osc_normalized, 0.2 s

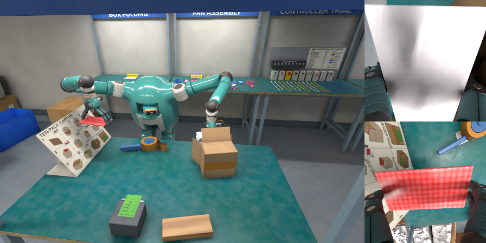R 479 -203 262, 0 0 -100, 16 99 0, 126, tips 0 -89 137, 12 87 138, -12 87 138. L 360 458 96, 5 0 -100, 97 25 5, 118, tips 0 68 145, 12 -67 147, -12 -67 147. Base. Camera 1378 423 765, -88 -12 -46, -13 99 -1

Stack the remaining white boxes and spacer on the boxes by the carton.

[0.000, 0.000, 0.000, 0.000, 0.000, 0.000, -1.00, 0.000, 0.000, 0.000, 0.000, 0.000, 0.000, 0.000, 0.000, 0.000, 0.002, 0.002, 0.006, 0.000, 0.000, 0.000, -0.88, 0.000, 0.006, 0.000, 0.000, -0.006, 0.000, 0.000, -0.009, 0.001, 0.000, 0.000, 0.000]
